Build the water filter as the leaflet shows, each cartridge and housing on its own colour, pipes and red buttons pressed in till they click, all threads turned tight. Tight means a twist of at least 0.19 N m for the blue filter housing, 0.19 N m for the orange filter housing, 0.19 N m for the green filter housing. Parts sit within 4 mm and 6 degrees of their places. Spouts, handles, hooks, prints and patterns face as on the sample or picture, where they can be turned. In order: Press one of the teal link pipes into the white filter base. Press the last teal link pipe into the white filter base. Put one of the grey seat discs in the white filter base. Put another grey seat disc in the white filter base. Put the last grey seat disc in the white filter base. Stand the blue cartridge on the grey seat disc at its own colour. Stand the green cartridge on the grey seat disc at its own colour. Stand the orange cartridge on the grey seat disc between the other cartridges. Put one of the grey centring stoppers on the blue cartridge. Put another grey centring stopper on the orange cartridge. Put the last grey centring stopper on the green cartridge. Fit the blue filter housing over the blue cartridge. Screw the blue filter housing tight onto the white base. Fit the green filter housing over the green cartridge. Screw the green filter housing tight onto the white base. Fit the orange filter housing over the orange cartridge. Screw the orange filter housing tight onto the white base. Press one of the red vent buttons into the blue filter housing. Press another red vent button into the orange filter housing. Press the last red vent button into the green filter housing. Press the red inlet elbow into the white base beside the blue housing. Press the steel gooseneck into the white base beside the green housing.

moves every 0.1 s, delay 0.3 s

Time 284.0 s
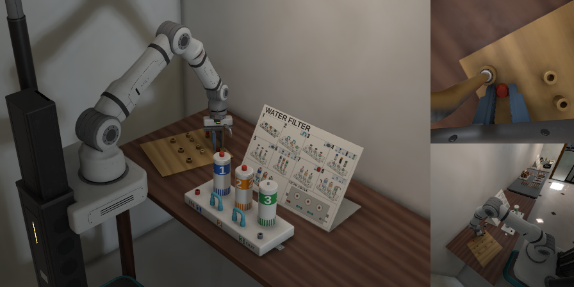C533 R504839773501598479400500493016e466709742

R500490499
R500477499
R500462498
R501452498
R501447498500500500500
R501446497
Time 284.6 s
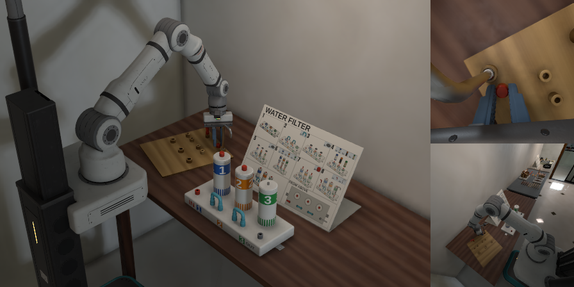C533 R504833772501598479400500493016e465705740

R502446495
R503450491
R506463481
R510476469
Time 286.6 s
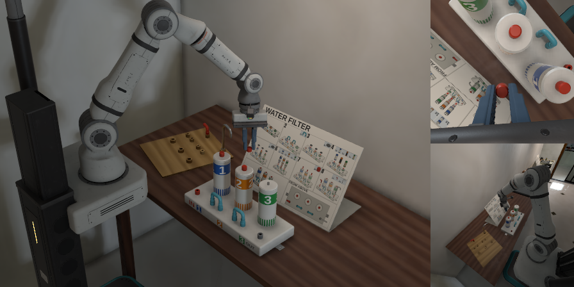C533 R531789692501598480400500492016e460671688

R517497450
R516498453
R513500462
R509501473
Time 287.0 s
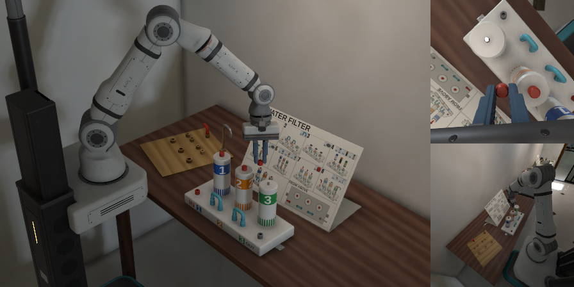C533 R538787669501598480400500492016e463672678

R504501487
hold
R500500500
hold
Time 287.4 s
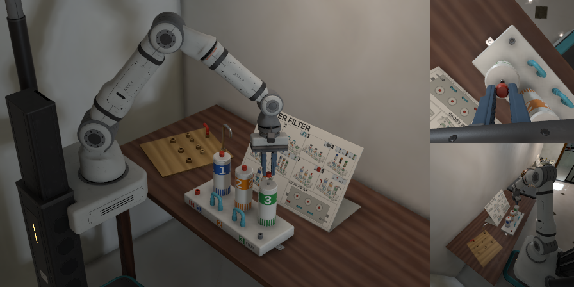C533 R543787654502598479400500493016e467675671

R500501500
R500506500
R499511500
R500511500
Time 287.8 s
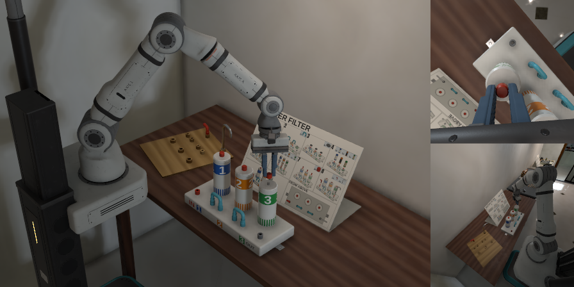C533 R543787654502598479400500492016e467675671

R500508500
R499508500
R499510500
R500511500
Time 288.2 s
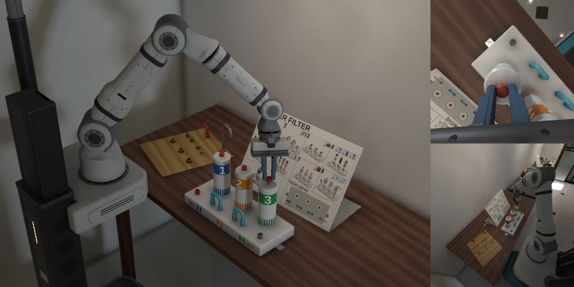C533 R543791654502598479400500493016e469676671

R500510500
R500512500
R500515500
R500515500
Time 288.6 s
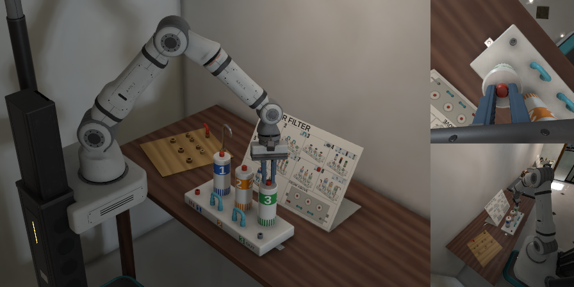C533 R543794654502598479400501492016e470677671

R500517500
hold
hold
hold
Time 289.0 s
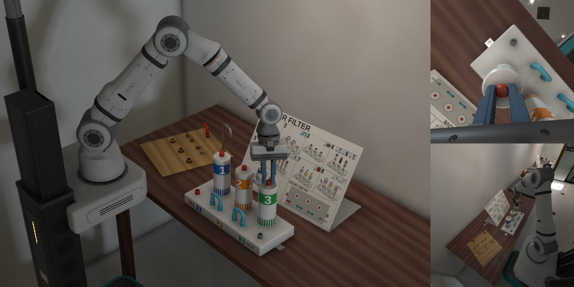C533 R543794654503598478400501493016e471678671

R500507500
R500499500
R500497500
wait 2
R500497500501500500517
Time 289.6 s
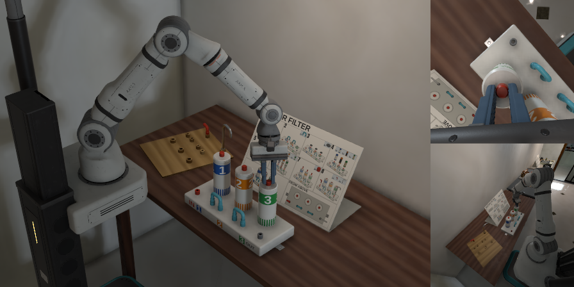C533 R543794654502598479400500493016e470678671

hold
hold
hold
hold
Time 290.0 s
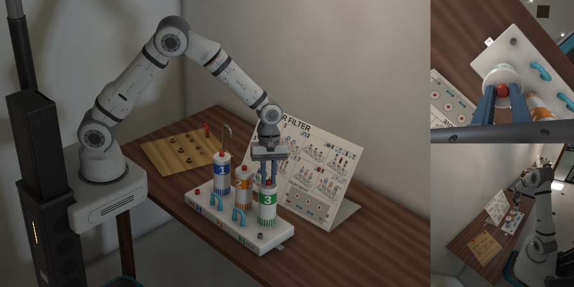C533 R543794654502598480400501493023e470677671

hold
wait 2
R499490502
R498481505500501500523
R495479514500503500500
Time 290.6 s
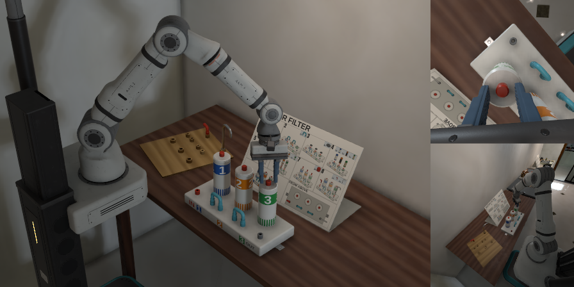C533 R543793654502598480400501493033e470677670

R492484524500506500500
R487492537501509499500
R484500546502511499500
R482504550502512499500
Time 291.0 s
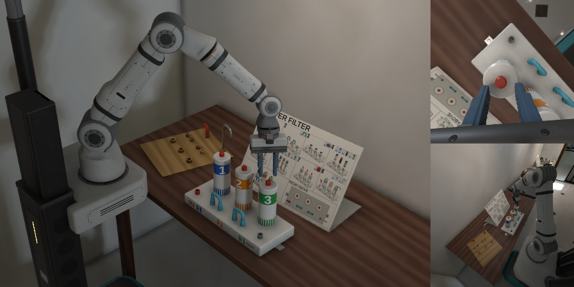C533 R542787657502598480400501495037e466674672

R483506551501512500500
R482506551501512500500
R482506551502513499500
R482506550502513499500
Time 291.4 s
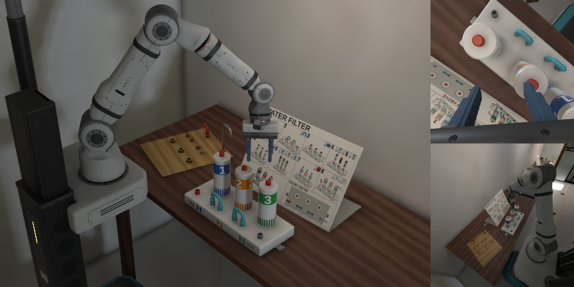C533 R536786675500598482401502510056e462672679

R482506550502512499500
R483506551502512500500
R483506551502512500500
R483506550501512500500
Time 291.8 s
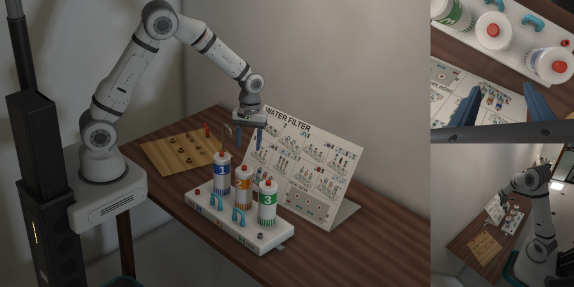C533 R528789698498599484404503529056e460671689

R482506550501512500500
R482507551502512500500
R483506551502513499500
R483506550501513499500
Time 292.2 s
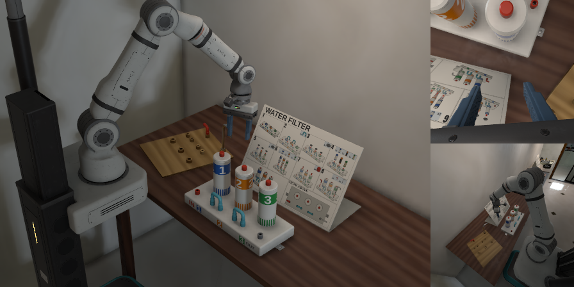C533 R520791720496599486411503546056e459673698

R482506550501512500500
R482506551501512500500
R483506551501512500500
R483508550501512501500
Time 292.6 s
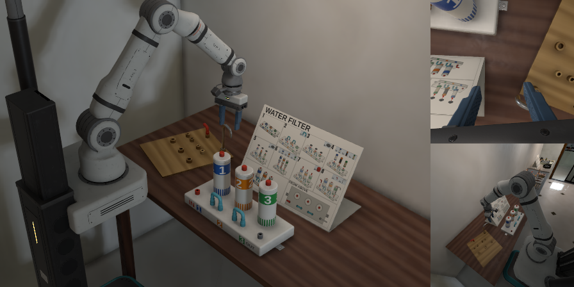C533 R513794742494599488422503562056e458676709

R483511549501512501500
R484518547501512500500
R484525544501511500500
R485530542501510500500
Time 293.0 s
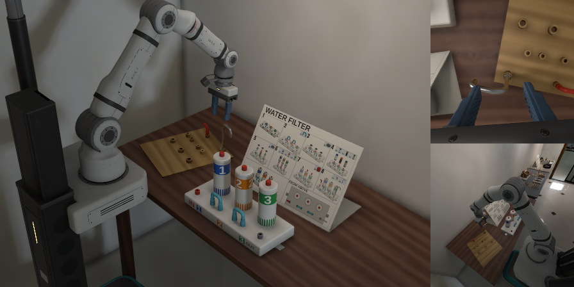C533 R505797765492599491434502575056e457681720

R487533540501510500500
R487533538501509500500
R488531535501508500500
R491525527501507500500
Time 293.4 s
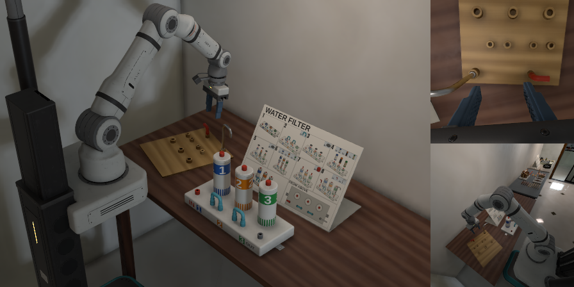C533 R498807785490599493448501585056e457691733

R494518518501505500500
R497509508
R499503502
hold
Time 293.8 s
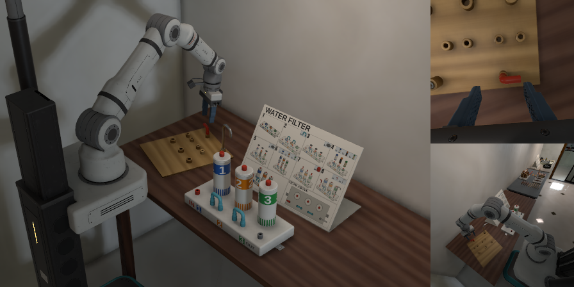C533 R493820800489599494459500591056e458704744

hold
hold
R500508499500496500500
R500516498500494500500
R500517499500495500500
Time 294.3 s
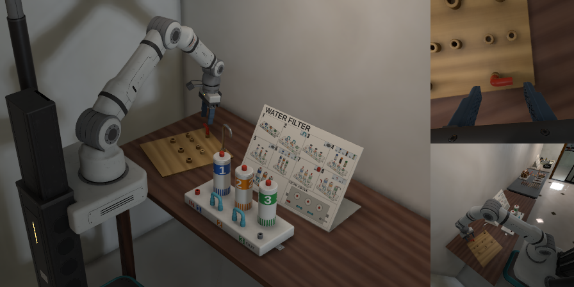C533 R492823802489599495461500592056e458706746

R499512499500498500500
R498512499
R498514499500500500460
R499511499500500500460
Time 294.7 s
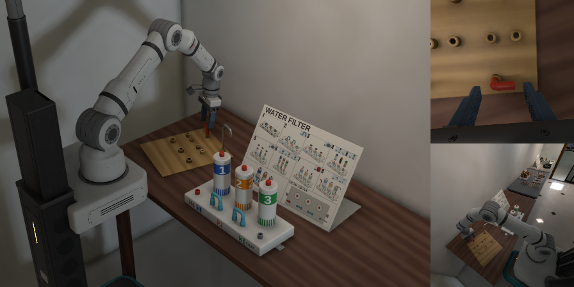C533 R492828802489599495455500589056e459709747

R500505500500500500460
R500501500500500500460
R500500500500500500460
hold
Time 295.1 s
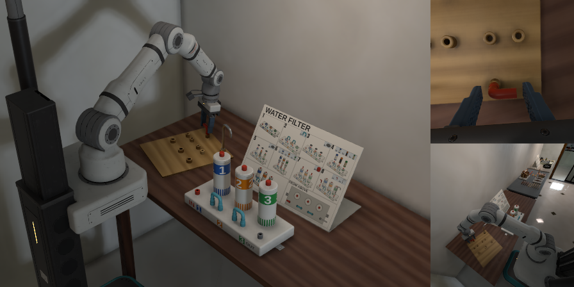C533 R492834801489599494455500589049e459712749

hold
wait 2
R499491499
R499481498
R499472492
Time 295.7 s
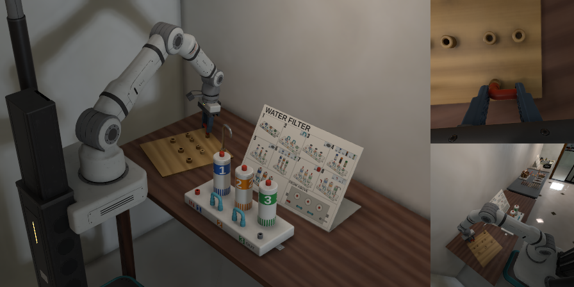C533 R492834801489599494455500589034e459712749

R499470483500499500500
R498476469500498500500
R497485456500497500500
R496491450500496501500
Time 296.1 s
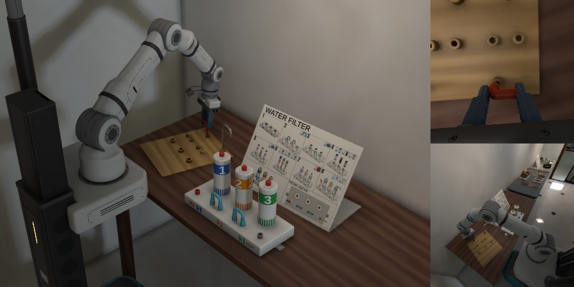C533 R492827800489599495455500589034e458707746

R496493448499496501500
R496493447499496500500
R496493447500496500500
R495493447500497500500
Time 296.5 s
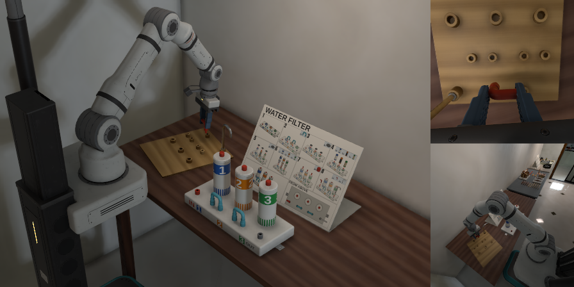C533 R490819783489599495451499587034e457693736

R495493448499497500500
R496493448499496500500
R496493448499496500500
R496493448500496500500
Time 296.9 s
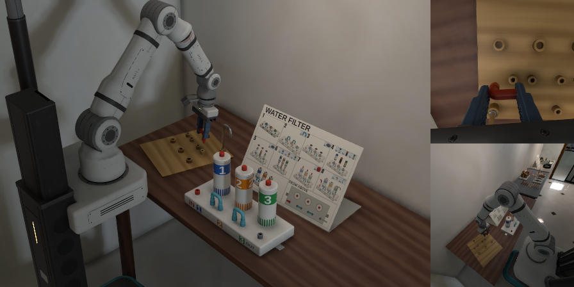C533 R489817760490599494447499584034e456683724

R496493448500496500500
R496494448499497500500
R496494448499497500500
R496494448499496500500
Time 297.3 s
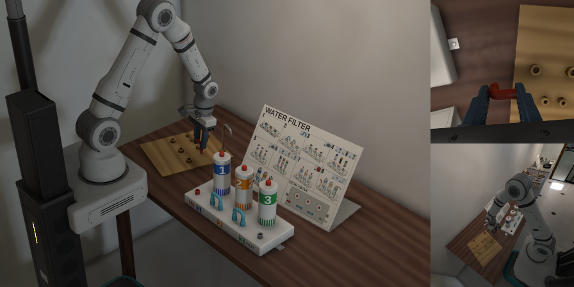C533 R487814737490599494442499581034e455675711

R496496448500496500500
R496504452500497500500
R497513457499497500500
R498517469
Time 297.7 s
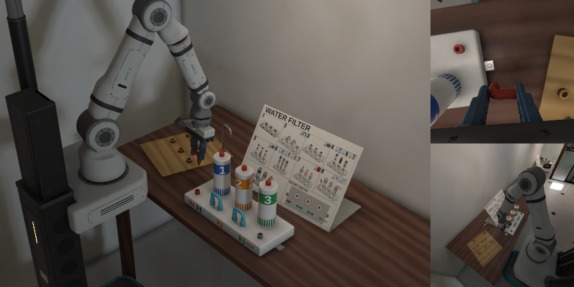C533 R485811714491599493437500578034e453670698

R499516481499499500500
R500510491500499500500
hold
hold
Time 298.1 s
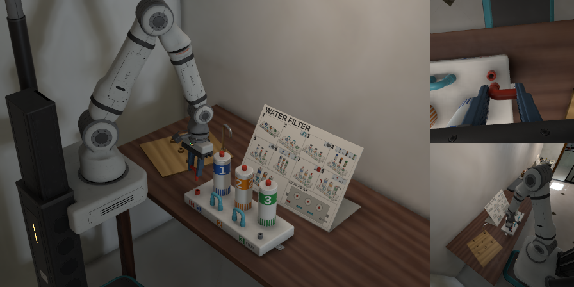C533 R483815695491599492434500575034e457670690

hold
R501505503498500500500
R502510504496499500500
R501512503
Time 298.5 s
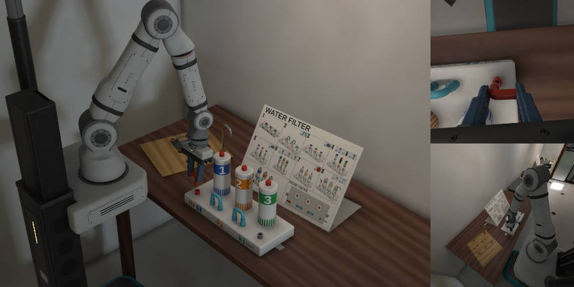C533 R483818693491599492433500575034e460671689

R500512501499500500500
R500512499
R501511500
R500512500
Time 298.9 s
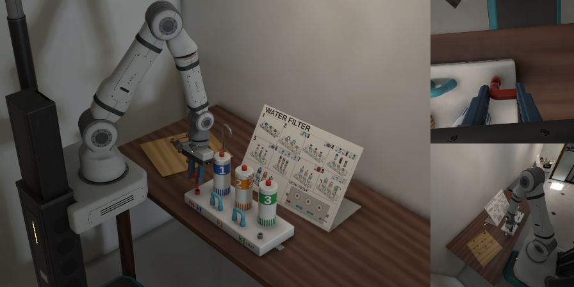C533 R484821694491599488433502574034e463674693

R500511500
R500512500
R500514500
R500516500
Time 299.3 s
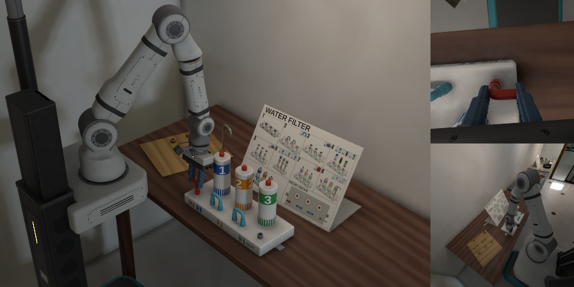C533 R484826694491599488433503574034e468678694

R500517500
hold
hold
R500506500
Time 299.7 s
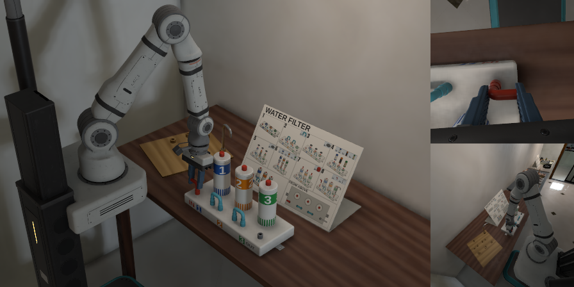C533 R484827694492599487433505574035e468678695

R500499500
R500497500
hold
hold
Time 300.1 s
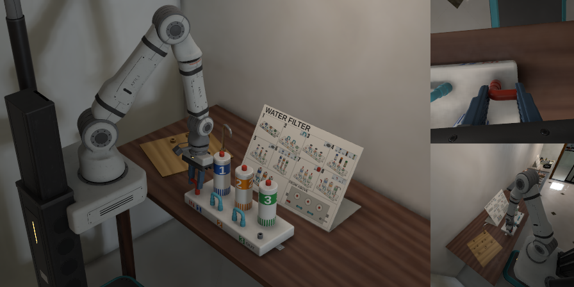C533 R484827694492599487433505574034e468678695

R500497501502500501523
hold
hold
R499497500
hold
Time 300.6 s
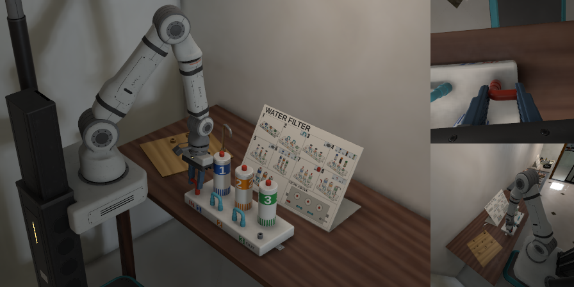C533 R484827694492599487433504574034e468678695

hold
hold
hold
R500491500
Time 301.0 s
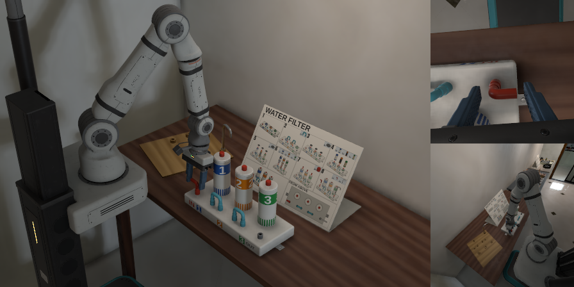C533 R484826694491599488433503574057e467677694

R500479500
R500466501500501500500
R502458504500503500476
R505459511500508499500
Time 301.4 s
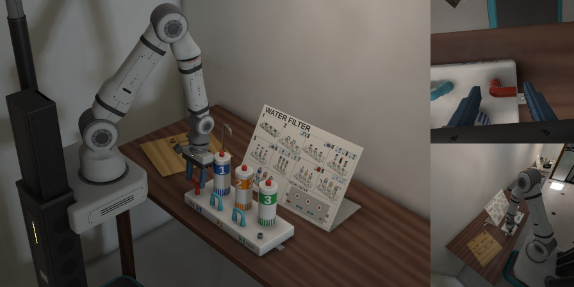C533 R484823694491599488433503574057e466676693

R507464518500513498500
R508470522499516498500
R509475524499517498500
R509482524500518497500
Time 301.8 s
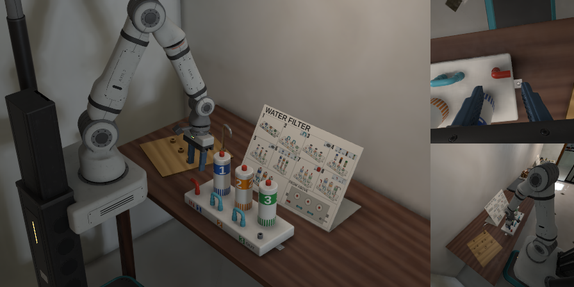C533 R485806697491599490440503580045e451667689

R509488524500518497500
R509494524501518498500
R509499525501518498500
R509501524500518498500
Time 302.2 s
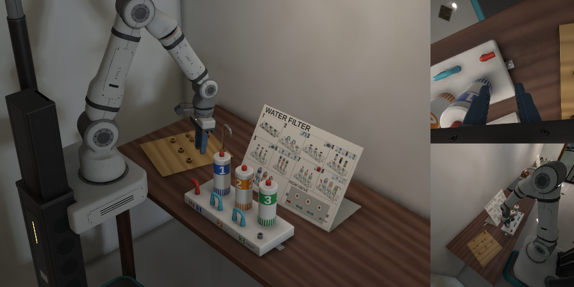C533 R489796708493599491463506593033e443663690

R509500524500518498500
R509500524501518498500
R509500524501518498500
R509500524501518498500
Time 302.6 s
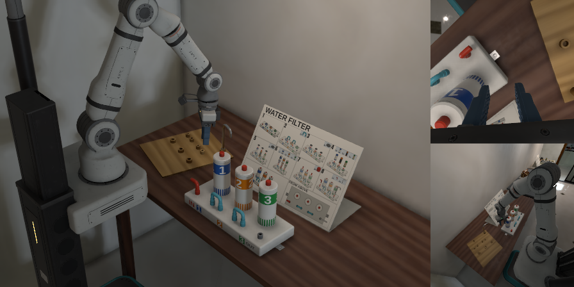C533 R493795719493600493490506599033e444665694

R509500524501517498500
R509500524500517498500
R509500524500518499500
R509501524501518499500
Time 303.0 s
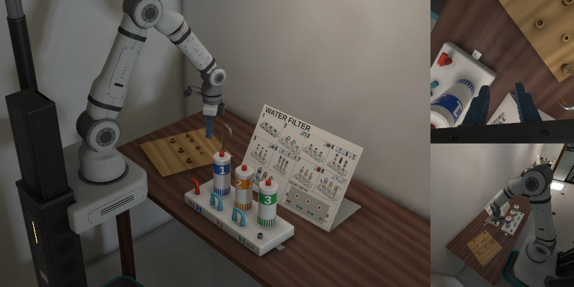C533 R497795729495600496517505598033e447667698

R509500524501518498500
R509500524501518498500
R509500525501518499500
R509501524501518499500
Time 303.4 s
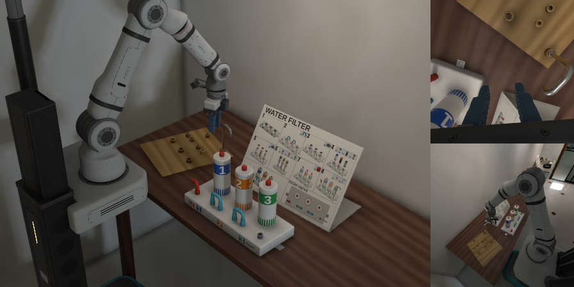C533 R501795740496600498543504590033e450670703

R509500524501518499500
R508500524501518499500
R508500524502518499500
R509503523502517499500
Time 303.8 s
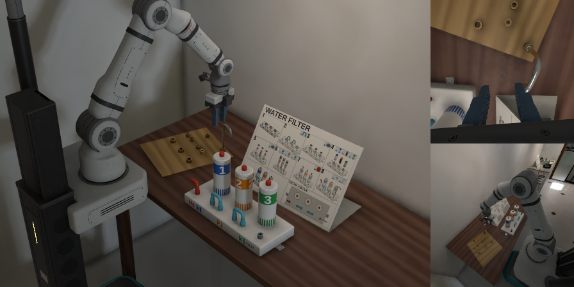C533 R505795750497600500566502575033e452673708

R508505522501516499500
R506507518501513500500
R504507512501509500500
R502504505
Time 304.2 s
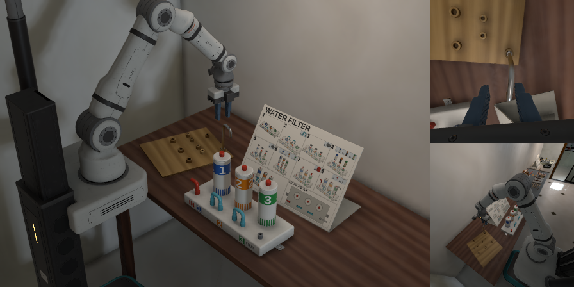C533 R509796761498600502584500555033e455676713

hold
hold
hold
R498508503498502499500
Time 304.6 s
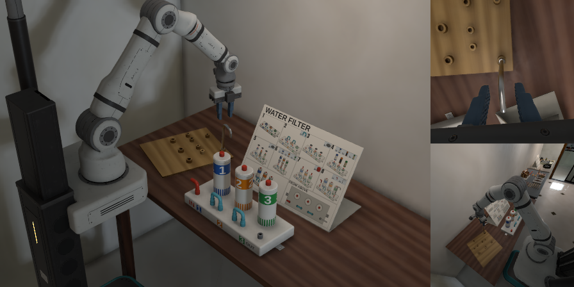C533 R510798765498600503589500545033e457680717

R495517506497503498500
R496524505
R499525501499500499500
R500525499
R500525500500500500500
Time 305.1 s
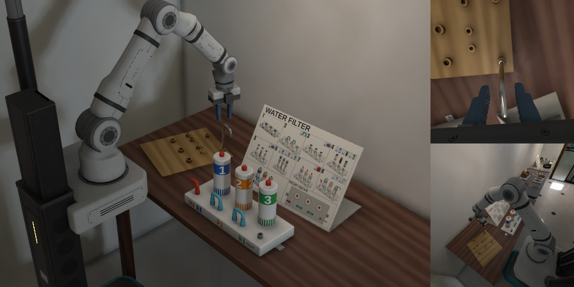C533 R509802767500600501590500543033e458681719

R499526500
R500525500
R500522500
R500518500500500500467
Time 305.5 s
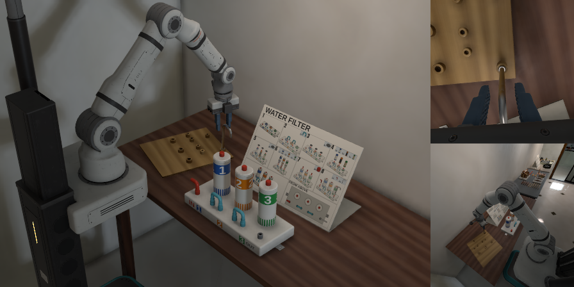C533 R509813767500600500590500543033e461687724

R500511500
R500504500
hold
hold
